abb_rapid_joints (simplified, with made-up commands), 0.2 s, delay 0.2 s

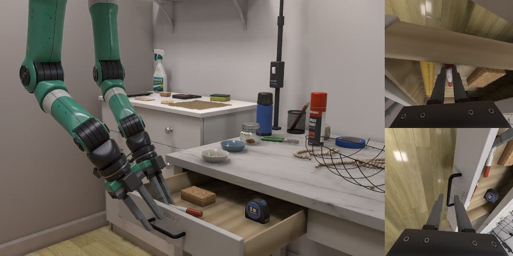R joints 42 -26 94 33 -53 -10, 202 -240 637, 52 11 -85, 62 63 46, 26. L joints -59 -1 63 -25 -38 48, 221 -49 597, 44 -24 -86, 47 89 0, 14. Torso joints 575. Base. Camera 310 -1087 1030, -2 98 -20, 100 2 0
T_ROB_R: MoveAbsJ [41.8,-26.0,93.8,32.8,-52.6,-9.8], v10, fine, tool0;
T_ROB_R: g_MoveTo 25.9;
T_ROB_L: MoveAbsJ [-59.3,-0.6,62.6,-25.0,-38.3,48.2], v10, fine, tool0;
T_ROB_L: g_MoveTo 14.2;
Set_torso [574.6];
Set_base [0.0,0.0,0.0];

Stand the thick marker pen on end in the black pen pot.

T_ROB_L: MoveAbsJ [-60.4,-4.6,71.3,-27.0,-41.1,48.6], v200, fine, tool0;
T_ROB_L: g_MoveTo 0.0;
Set_base [-0.1,0.2,0.0];
